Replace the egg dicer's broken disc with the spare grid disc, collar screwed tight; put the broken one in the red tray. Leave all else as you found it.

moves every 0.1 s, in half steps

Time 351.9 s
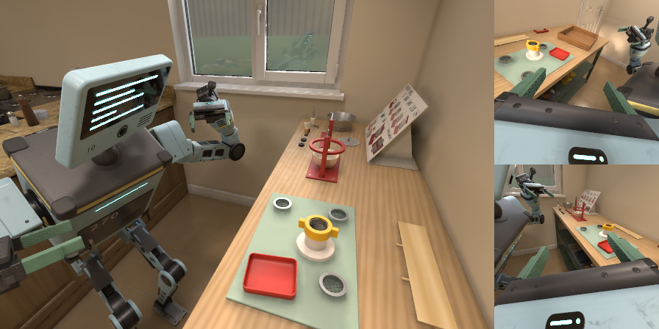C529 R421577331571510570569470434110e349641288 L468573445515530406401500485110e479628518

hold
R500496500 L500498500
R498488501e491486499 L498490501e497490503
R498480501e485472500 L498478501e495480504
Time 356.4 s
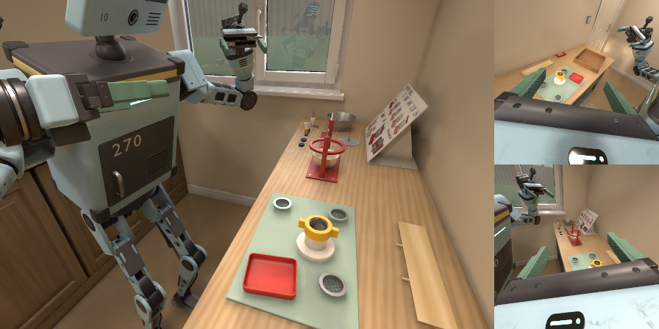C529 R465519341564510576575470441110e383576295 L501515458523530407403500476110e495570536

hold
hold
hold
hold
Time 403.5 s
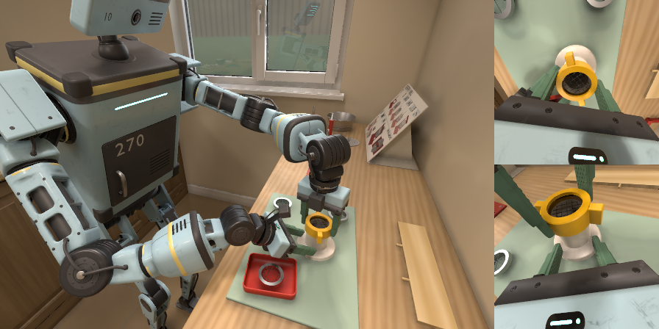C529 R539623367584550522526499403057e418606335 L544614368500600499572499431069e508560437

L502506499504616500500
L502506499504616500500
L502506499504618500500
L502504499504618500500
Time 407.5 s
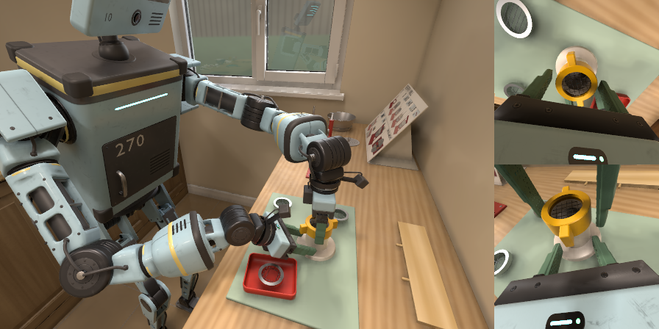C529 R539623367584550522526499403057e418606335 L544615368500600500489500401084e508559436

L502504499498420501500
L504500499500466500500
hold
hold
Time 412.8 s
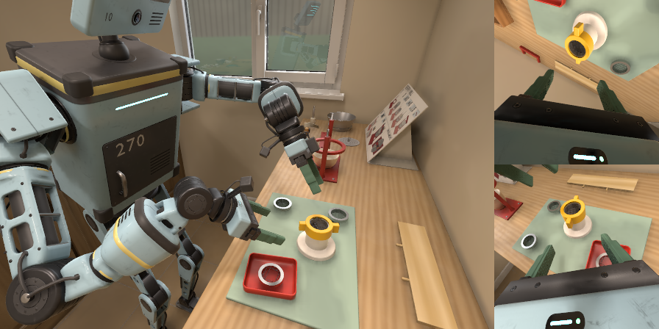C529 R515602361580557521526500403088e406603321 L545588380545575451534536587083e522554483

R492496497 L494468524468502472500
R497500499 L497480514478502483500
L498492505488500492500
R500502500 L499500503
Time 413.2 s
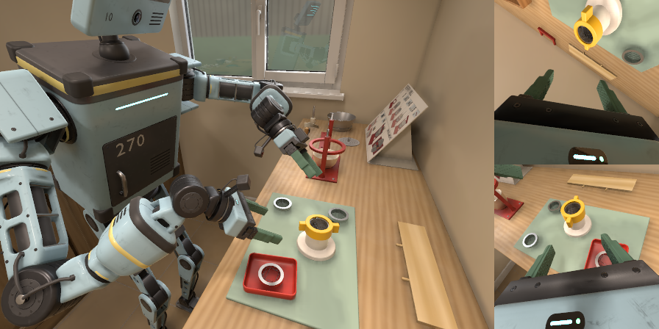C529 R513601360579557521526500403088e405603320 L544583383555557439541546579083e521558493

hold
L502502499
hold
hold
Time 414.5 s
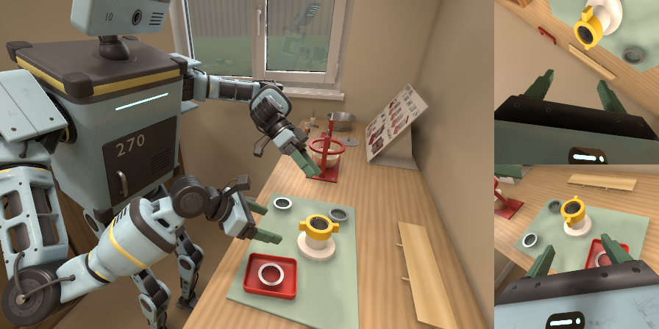C529 R513601360579557521526500403088e405603320 L544583384555557439540545579083e521558493

done
